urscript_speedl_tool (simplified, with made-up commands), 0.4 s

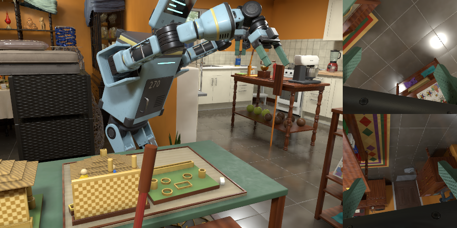R 366 41 914, 38 80 -47, 77 1 63, 110. L 378 20 1456, 0 100 0, 52 0 85, 110. Base. Camera 467, 0 25 97, 100 -2 0

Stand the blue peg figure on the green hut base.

right: speedl(in_tool([0.020, -0.022, 0.005, 0.00, 0.02, 0.00]), a=5)
right: rq_move(93)
left: speedl(in_tool([0.000, 0.000, 0.000, 0.00, 0.00, 0.00]), a=5)
left: rq_move(0)
set_base([0.000, 0.000, 0.000])
